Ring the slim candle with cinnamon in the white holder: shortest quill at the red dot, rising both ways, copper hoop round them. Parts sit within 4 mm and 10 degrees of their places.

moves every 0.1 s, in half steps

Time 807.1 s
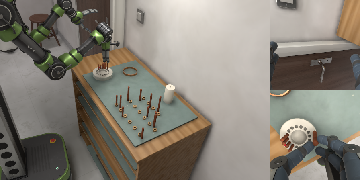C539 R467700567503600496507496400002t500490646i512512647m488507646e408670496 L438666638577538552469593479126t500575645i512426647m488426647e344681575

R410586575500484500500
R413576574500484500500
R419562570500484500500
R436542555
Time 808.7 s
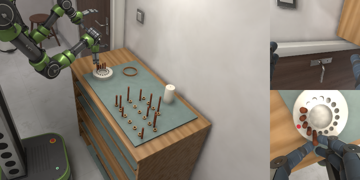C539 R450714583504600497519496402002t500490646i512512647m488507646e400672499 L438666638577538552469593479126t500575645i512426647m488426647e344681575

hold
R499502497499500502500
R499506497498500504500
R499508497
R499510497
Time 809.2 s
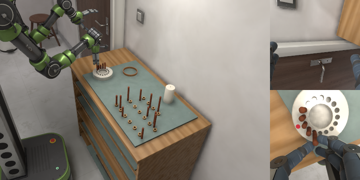C539 R450715583502600496519496402002t500490646i512512647m488507646e400672499 L438666638577538552469593479126t500575645i512426647m488426647e344681575

R499512497
R499512497
hold
hold
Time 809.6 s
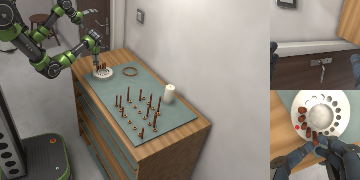C539 R450717583502600496519495402002t500490646i512512647m488507646e400672499 L438666638577538552469593479126t500575645i512426647m488426647e344681575

hold
hold
R498506499
R498512499t500501499
Rt500501500i500499500
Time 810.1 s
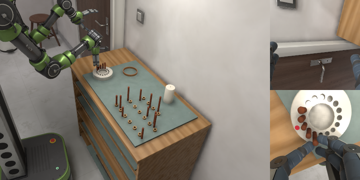C539 R450718583502600496519495402002t500490646i512512647m488507646e400672499 L438666638577538552469593479126t500575645i512426647m488426647e344681575

Rt500499500i500501500m500501500
Rt500498500i500502500m500503500
Rt500496500i500504500m500504500
Rt500495500i500505500m500505500
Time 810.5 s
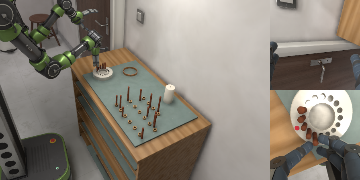C539 R450718583502600496519496402008t500487646i512515647m488510646e400672499 L438666638577538552469593479126t500575645i512426647m488426647e344681575

Rt500495500i500503500m500504500
Rt500497500i500500499m500504501
Ri500498500
R499492497
R500482494i500499500
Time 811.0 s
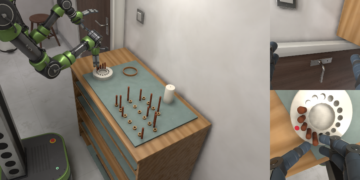C539 R450718583502600496519495402014t500484646i512515647m488514647e400672499 L438666638577538552469593479126t500575645i512426647m488426647e344681575

R505460483502502501500m500501500
R514442467502504501500
R528434438502510501500
R541440411502512501500
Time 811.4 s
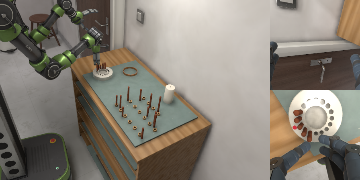C539 R452711579502600497517496401014t500484646i512515647m488515647e400672497 L438666638577538552469593479126t500575645i512426647m488426647e344681575

R553458390500516500500
R558476377500518500500
R560488371500518500500
R561496369502518501500
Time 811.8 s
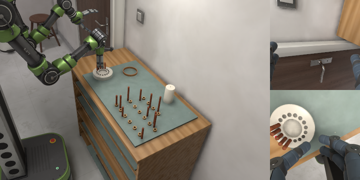C539 R461706561501600497507497400014t500484646i512515647m488515647e400675489 L438666638577538551469593479126t500575645i512426647m488426647e344681575

R560498371502518501500
R560498371502520501500
R560498371500520500500
R563498370500520500500
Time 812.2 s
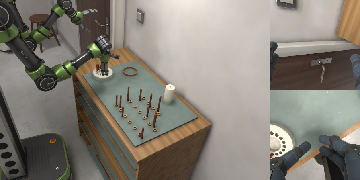C539 R469706543500600499498499400014t500484646i512515647m488515647e400677481 L438666638577538552469593479126t500575645i512426647m488426647e344681575

R562500372500518500500
R560500371502518501500
R560500371502518501500
R560498371500520500500
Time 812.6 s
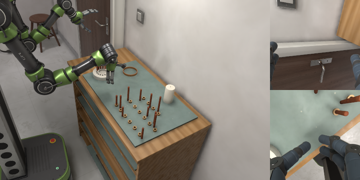C539 R481706520500600500487500401014t500484646i512515647m488515647e402677475 L438666638577538552469593479126t500575645i512426647m488426647e344681575

R560498371500520500500
R560500371500520500500
R560510373500518500500
R558522377499518497500
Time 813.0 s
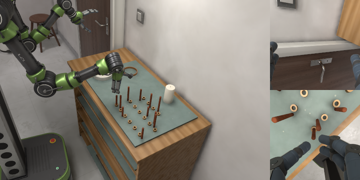C539 R491706500499600501476500403014t500484646i512515647m488515647e406676470 L438666638577538552469593479126t500575645i512426647m488426647e344681575

R553542390499516497500
R544554406498514499500
R530548434
R517534459498506499500
